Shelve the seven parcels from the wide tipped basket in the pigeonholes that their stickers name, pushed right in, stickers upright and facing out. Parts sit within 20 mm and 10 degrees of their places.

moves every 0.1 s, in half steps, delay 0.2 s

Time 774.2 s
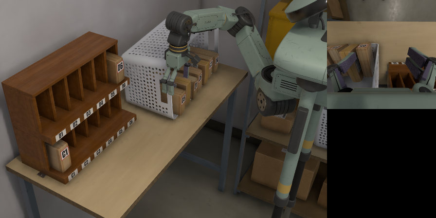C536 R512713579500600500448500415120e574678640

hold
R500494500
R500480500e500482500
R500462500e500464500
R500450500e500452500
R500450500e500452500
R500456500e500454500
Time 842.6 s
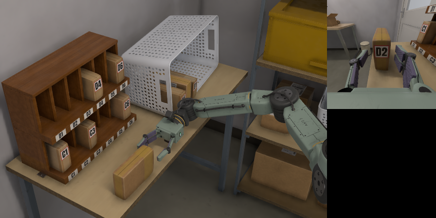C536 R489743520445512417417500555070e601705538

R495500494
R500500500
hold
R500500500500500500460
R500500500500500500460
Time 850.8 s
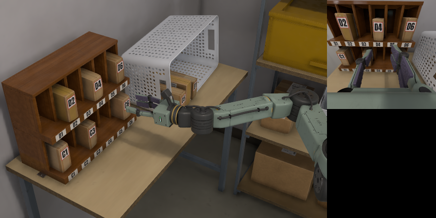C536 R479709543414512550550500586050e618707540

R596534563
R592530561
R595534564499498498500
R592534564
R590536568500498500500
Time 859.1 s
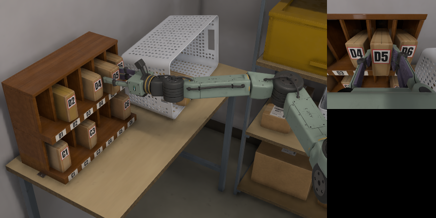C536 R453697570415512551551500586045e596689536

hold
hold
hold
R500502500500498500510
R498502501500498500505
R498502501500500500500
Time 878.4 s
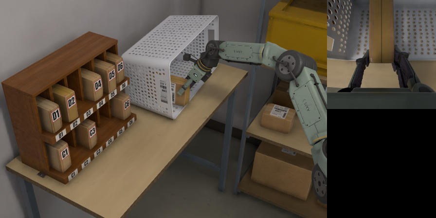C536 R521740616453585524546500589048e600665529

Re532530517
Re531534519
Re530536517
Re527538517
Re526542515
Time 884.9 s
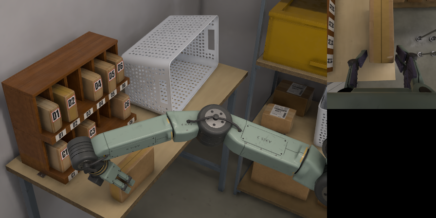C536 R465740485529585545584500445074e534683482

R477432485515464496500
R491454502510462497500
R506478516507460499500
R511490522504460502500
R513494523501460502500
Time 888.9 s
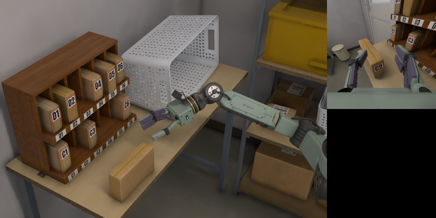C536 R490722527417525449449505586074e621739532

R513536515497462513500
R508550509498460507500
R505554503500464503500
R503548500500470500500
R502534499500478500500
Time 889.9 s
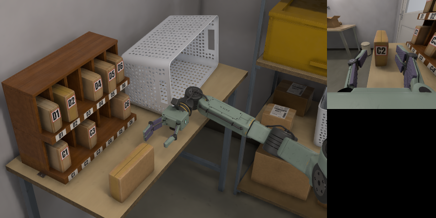C536 R494737532446511417416500555074e601741530

hold
Re504492505
Re511472514
Re518454522
Re519446523
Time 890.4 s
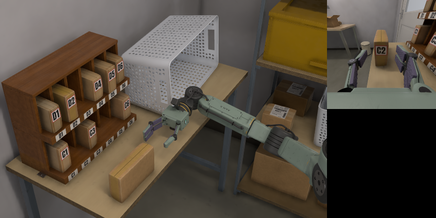C536 R494737532445512417416500555074e601740531

Re516440523
R500500500e514438520
Re508440516
Re501440514
Re499434511
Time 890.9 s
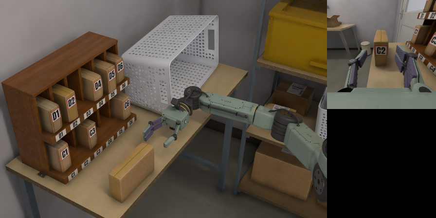C536 R494737532445512417417500555074e605726536

Re496432508
Re491434505
Re484440503
Re483446501
hold
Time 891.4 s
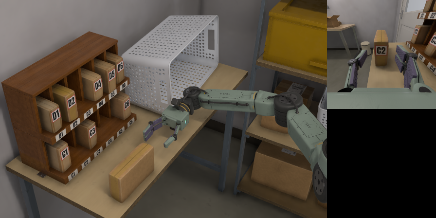C536 R494737532445512417417500555074e605710539

hold
hold
hold
R499502498
R494510489
R487520477
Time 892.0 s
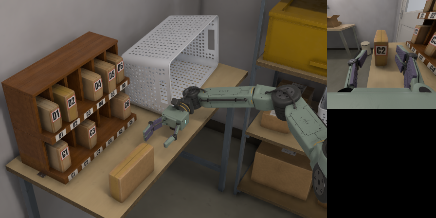C536 R494737532445512417417500555074e603704539

R480524467500498500500
R478520464
R475512464e487500497
R475508464e490498498
R477506462e490494498
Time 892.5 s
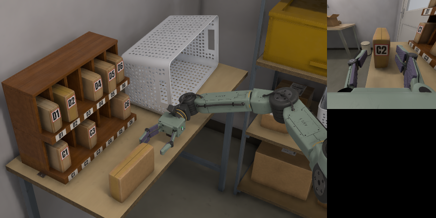C536 R491741526446512417416500554074e601706538

R480506470
R489500483
hold
R500500500
hold
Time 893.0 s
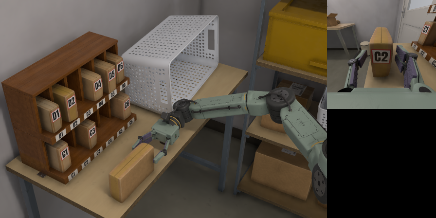C536 R485742518446512417416500554074e598706538

R500500500500500500460
R500500500500500500460
R500500500500500500460
R500500500500500500460
R500500500500500500460
R500500500500500500460
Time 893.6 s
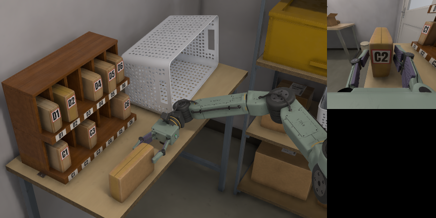C536 R485742518446512417416500554056e598706538

R500500500500500500490
R500500500500500500490
R500498500500502500490
R499480498500504500500
R496462495500510500500
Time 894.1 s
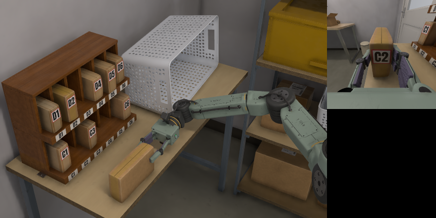C536 R485742518446512417416500554048e598706538

R492462491498520501500
R490478485498532501500
R490492482498538501500
R489494481498540501500e565498503
R489494481498540501500
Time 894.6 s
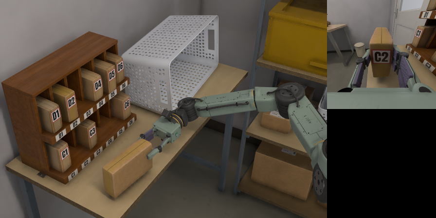C536 R484737516435513425425500566048e607701539

R488494482498540501500
R488496482500538503500
R488496482500538503500
R489494481498538501500
R489494481497538503500
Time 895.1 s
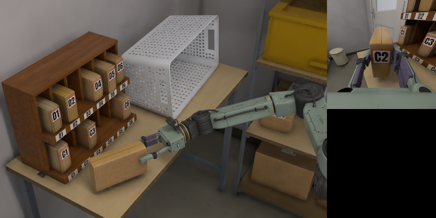C536 R481736511412513454453500588048e622704539

R489494481498538504500
R488494482500538503500
R488494479500540503500e479606478
R489494481500538503500e467606473
R489496481500538503500e453600469
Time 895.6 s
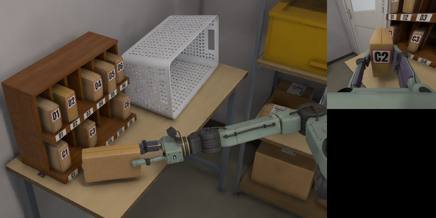C536 R477735507402513488487500599048e625722537

R489494483500538503500e441584466
R489494481500538503500
R489494481500538503500
R488496479501540502500
R489496481501538502500
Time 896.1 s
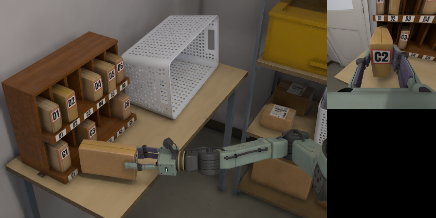C536 R475734502403513523523500597048e612744530

R492496484501532502500
R493496488500522503500
R495496494501512502500
hold
hold
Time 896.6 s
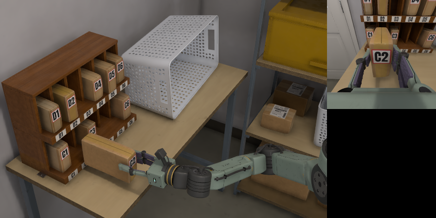C536 R473733498415513551551500586048e592752522

hold
hold
R479500512
R458500527
R441502538
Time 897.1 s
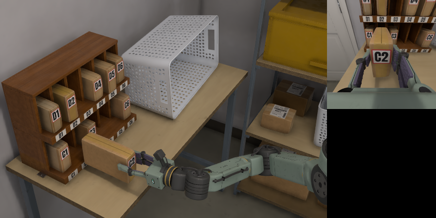C536 R472733498416513552552500585048e590752521

R437500539
R440500537
R444500536
R449502532
R446500535
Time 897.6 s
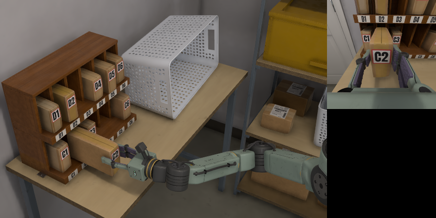C536 R457734507416513552553500585048e584748521

R443502534
R438502538
R431502542
R428502541
R438502538
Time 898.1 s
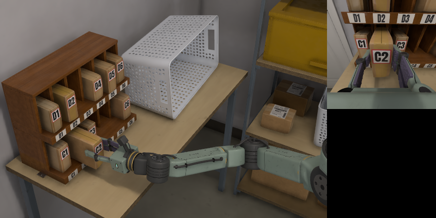C536 R442735517416513552553500585048e577744520

R452500530
R465500521
R475500513500500500500
R486500509
hold
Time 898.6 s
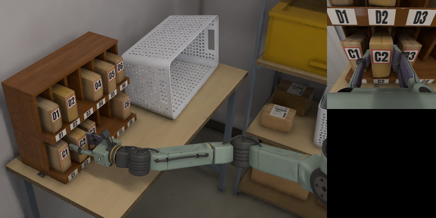C536 R429735525416513552552500585048e568739517

hold
hold
R500502500499500498510
R500502500499500498505
hold
hold
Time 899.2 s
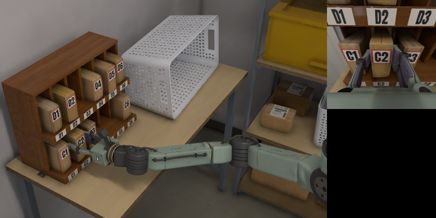C536 R428736526416513552552500585050e566738517

R512500493
R530500480
R554500465
R574500454
R584500448
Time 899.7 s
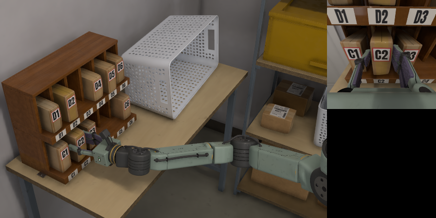C536 R431736524416514552552500585054e568739518

R586500447
R578500453
R560500463
R536500478
R515500490
